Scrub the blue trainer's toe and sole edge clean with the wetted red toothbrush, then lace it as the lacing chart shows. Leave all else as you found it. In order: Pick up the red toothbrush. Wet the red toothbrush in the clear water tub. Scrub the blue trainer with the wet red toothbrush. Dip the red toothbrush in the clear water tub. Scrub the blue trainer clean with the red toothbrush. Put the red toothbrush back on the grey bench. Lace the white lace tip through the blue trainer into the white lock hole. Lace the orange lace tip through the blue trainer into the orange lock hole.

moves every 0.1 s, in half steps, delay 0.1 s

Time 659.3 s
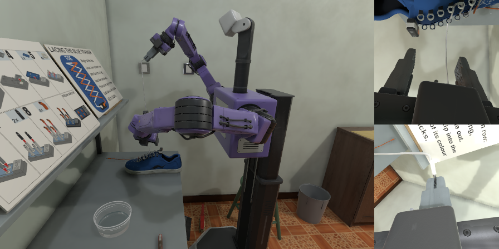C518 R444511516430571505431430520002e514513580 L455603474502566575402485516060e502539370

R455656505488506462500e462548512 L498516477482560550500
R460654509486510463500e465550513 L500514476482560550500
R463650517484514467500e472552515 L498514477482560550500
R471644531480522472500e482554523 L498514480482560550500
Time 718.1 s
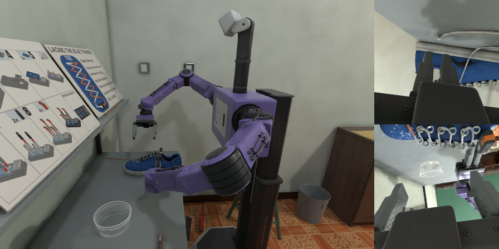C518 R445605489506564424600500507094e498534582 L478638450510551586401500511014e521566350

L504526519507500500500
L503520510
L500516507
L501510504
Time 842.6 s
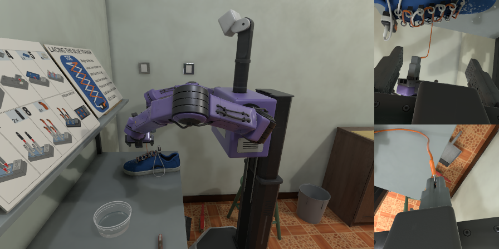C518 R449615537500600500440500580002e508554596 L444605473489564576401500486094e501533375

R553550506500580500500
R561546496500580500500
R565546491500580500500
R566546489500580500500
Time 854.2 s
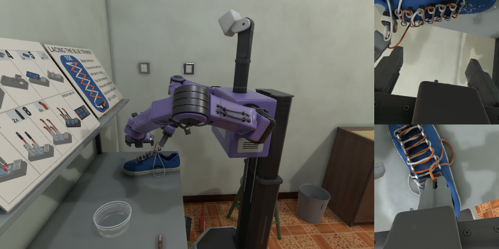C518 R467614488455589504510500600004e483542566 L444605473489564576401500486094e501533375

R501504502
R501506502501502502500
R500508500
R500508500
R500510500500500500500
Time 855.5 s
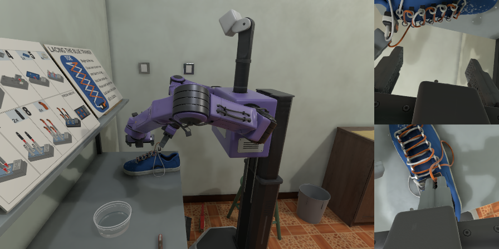C518 R467615488452587505510500599004e483542565 L445605473489564576401500486094e501533376

R497514502502500499500
R497514502503500500500
R497502500500500500500
hold
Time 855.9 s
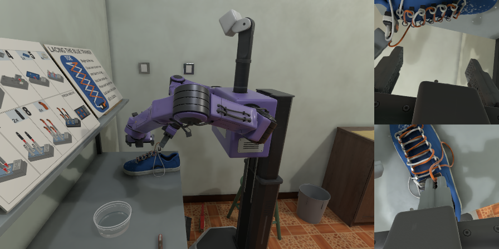C518 R467615488450586505510500599004e483542565 L445605473489565576401500486094e501533376

hold
hold
hold
R497496500499500496500
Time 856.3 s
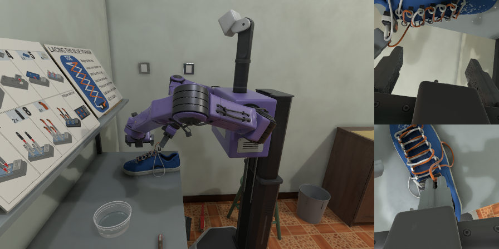C518 R467615488451587505510500599004e483542565 L444605473489565576401500486094e501533376

R497490500498500494500
R497486500499500491500
R500484500500500493500
R500488500
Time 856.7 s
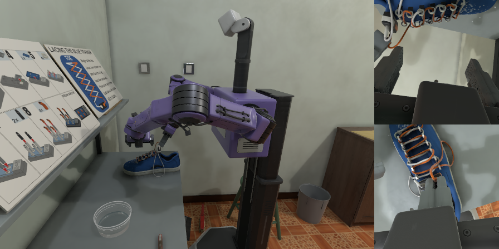C518 R466614488454588504510500599004e483541566 L444605473489565576401500486094e501533376

hold
hold
R500500500
hold
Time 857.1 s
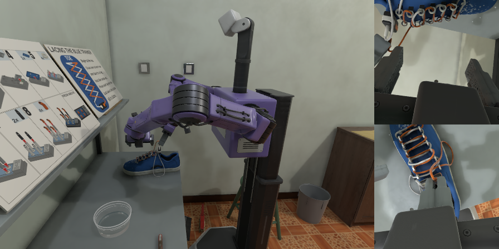C518 R466612488455589505510500599004e484541566 L444605473489565576401500486094e501533376

hold
hold
R500504500
R500506500
R500508500
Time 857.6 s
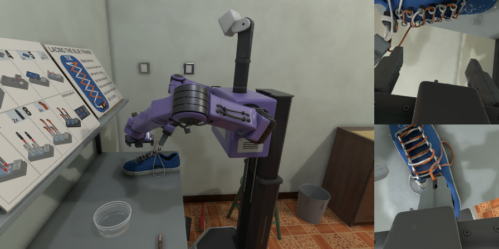C518 R466612488455589505510500599004e484541566 L444605473489565576401500486094e501533376

R500508500
R500508500
R500508500
hold
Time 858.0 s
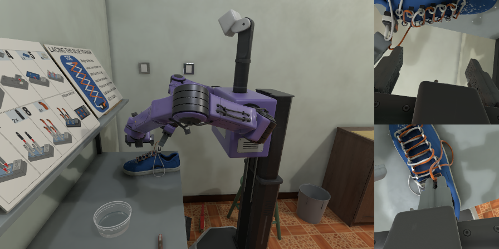C518 R467613488455589505510500599004e484541566 L444605473489565576401500486094e501533376

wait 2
R500502500
R500504500
hold
R500506500
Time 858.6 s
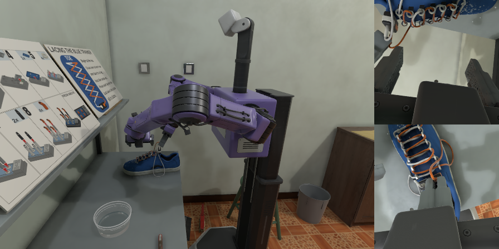C518 R467614488455589505510500599004e483541566 L444605473489565576401500486094e501533376

R500506500
R500508500
R500510500
R500512500500500500500
R500512500
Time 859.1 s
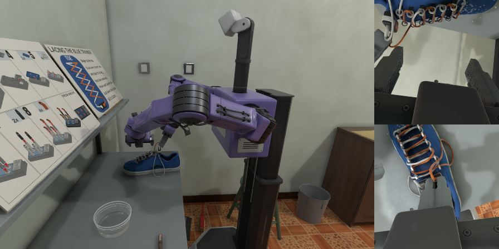C518 R467614488455589505510500599004e483541566 L444605473489565576401500486094e501533376

R500512500500500500500
R498514501500500500500
R498514501500500500500
R498512501500500500500
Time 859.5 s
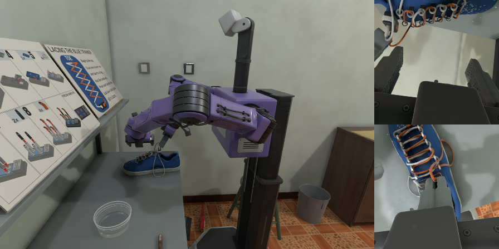C518 R467615488453588505510500599004e483542565 L444605473489565576401500486094e501533376

R497510500501500502500
R498512501
R498514501
R498514501500502500500
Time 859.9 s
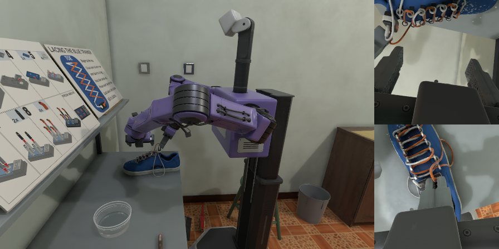C518 R467616488452587505510500599004e483542564 L445605473489565576401500486094e501533376

R498516501500502500500
hold
R496516501500500500500
R497516502500500500500
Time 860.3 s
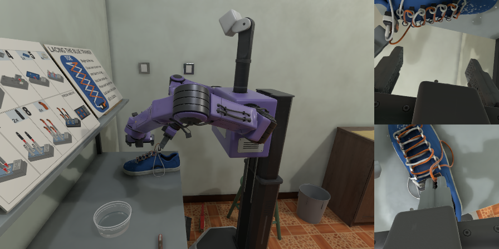C518 R467616488450586506511500599004e482541564 L445605473489565576401500486094e501533376

R497516502501500502500
hold
R497516502503500500500
R497516502501502502500
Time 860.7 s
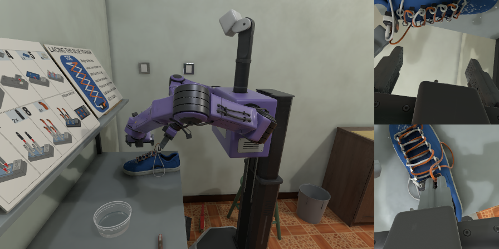C518 R467616488448585506511500599004e482541563 L445605473489565576401500486094e501533376

hold
R497514502501500502500
hold
R497516502501500502500
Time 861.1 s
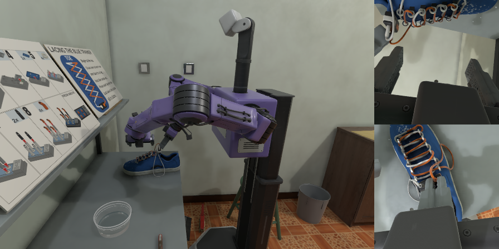C518 R467616488445583507511499599004e482541562 L445605473489564576401500486094e501533376

hold
R495514503501502502500
R497514502
R497516502
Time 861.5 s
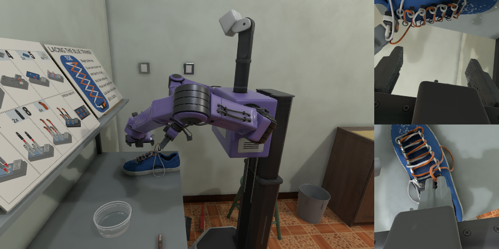C518 R466616488443582507511499599004e481540561 L445605473489564576401500486094e501533376

hold
R497502500500500500500
hold
hold
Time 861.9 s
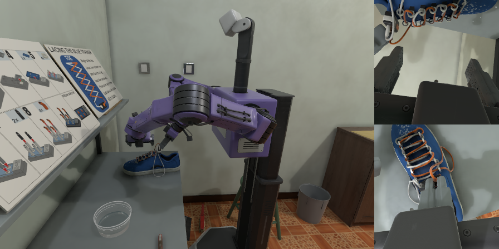C518 R466616488442581507512499599004e481540560 L445605473489565576401500486094e501533376

hold
hold
R500502500499500491500
R500502500497498482500
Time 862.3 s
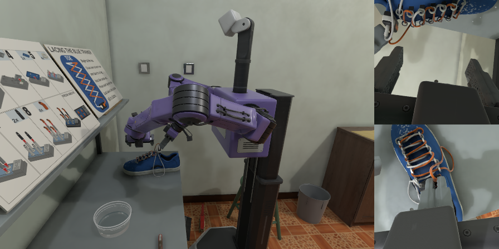C518 R466616488442581508512499599004e481540560 L444605473489565576401500486094e501533376

R503502500495498476500
R504502499494498475500
R506502498
hold
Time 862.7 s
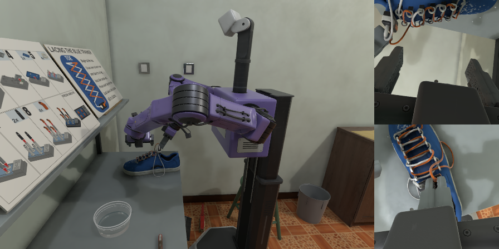C518 R466616488451587505511500599004e483541564 L444605473489565576401500486094e501533376

hold
hold
R504502499
R504500499
hold
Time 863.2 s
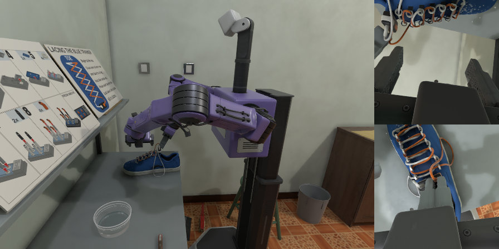C518 R467616488454589505510500599004e483541565 L444605473489565576401500486094e501533376

hold
R503500500500500497500
hold
hold
hold
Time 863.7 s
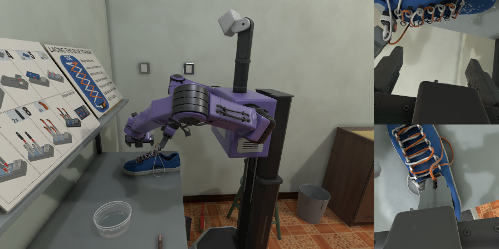C518 R467616488455589505510500599004e483541565 L444605473489565576401500486094e501533376

R502502499
R502504499499500498510
R502504499499500498508
R500502500
hold
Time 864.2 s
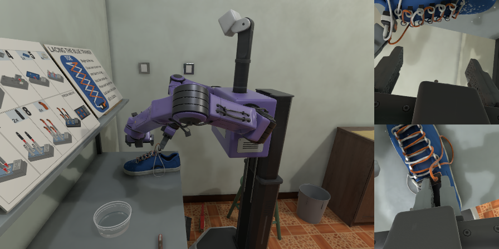C518 R467616488456590504510500599012e483541565 L444605473489565576401500486094e501533376

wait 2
R500498500
R504490499e501500502
R509480499e503494500 L501496492
R512470499e506488501 L506476457
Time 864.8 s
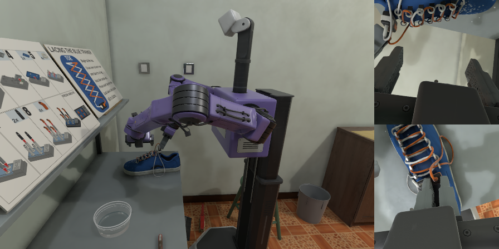C518 R467616488456590504510500599012e483541565 L444605473489565576401500486094e501533376

R512462499 L513452415
R507452500 L518434384
R503444500 L519432378
R490436507 L514452413
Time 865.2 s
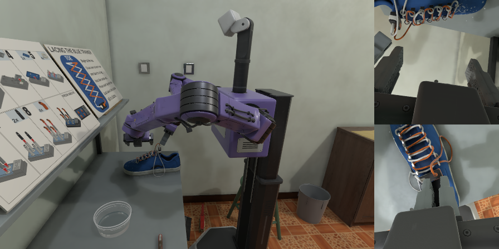C518 R469610488456590504510500599012e485538566 L446599462489564576401500485094e508530368

R474434521500500500540e527482535 L507476455
R452446554500500500540e539506565
R435464588500500500540e554532589
R427478611500500500518e568546601
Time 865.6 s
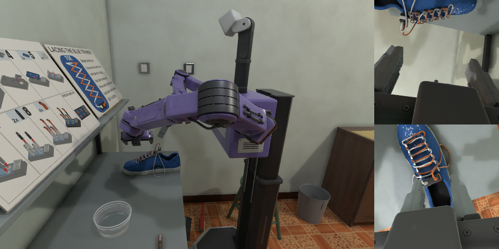C518 R465599491455589504510500599052e489534572 L447592451489564576401500485094e516528361

R426482620e576548596
R427482621e577548583 L503498500
R430486615e571544567
R451490582
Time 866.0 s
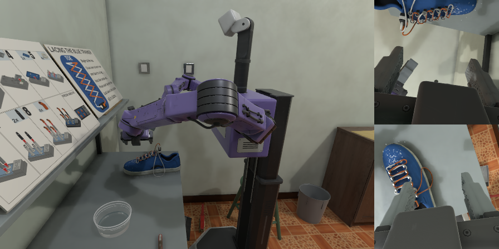C518 R453596510456590503510501600070e501542588 L447592451489564576401500486094e516528361

R473496544
hold
hold
hold
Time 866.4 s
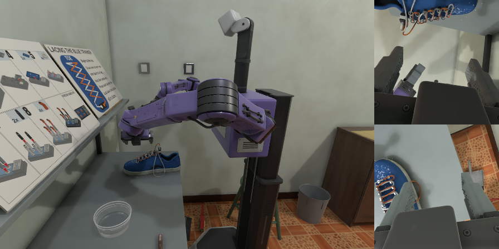C518 R446594521456590504510501600070e508546594 L447592451489565576401500486094e516528361

hold
hold
L500500500
hold
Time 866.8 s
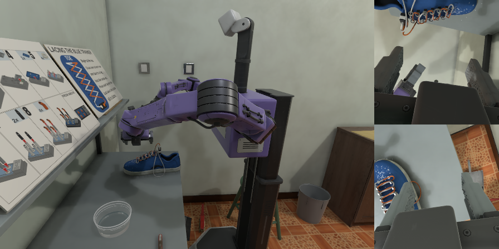C518 R446594521455589504510501599070e508546594 L447592451489565576401500486094e516528361

hold
hold
hold
hold
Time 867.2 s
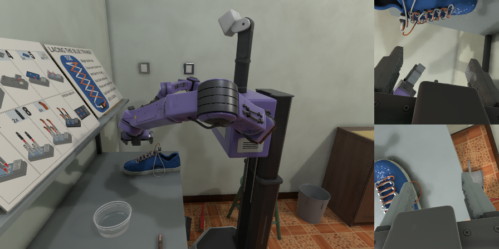C518 R446594520455589504510500599070e508546594 L447592451489565576401500486094e516528361

hold
hold
hold
hold
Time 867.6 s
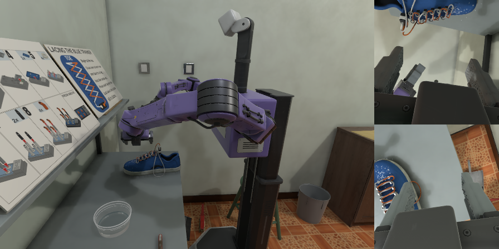C518 R446594520455589504510501599070e508546594 L447592451489565576401500486094e516528361

hold
hold
hold
hold
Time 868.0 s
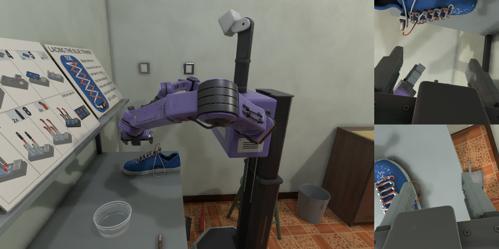C518 R446594520455589504510501599070e508546594 L447592451489565576401500486094e516528361

done
